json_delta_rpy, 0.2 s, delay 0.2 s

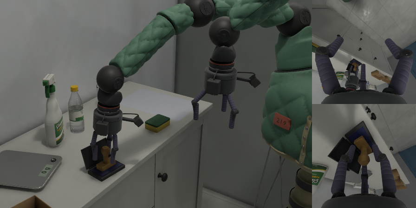R 736 -229 57, 10 -1 -100, -29 96 -4, 48. L 495 -18 208, 0 0 -100, 0 100 0, 102. Camera 1171 713 708, -50 -76 -42, -84 54 2

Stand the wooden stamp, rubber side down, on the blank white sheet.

{"right": {"position": {"x": 0.2, "y": -0.4, "z": 0.1}, "grip": 0.08}}
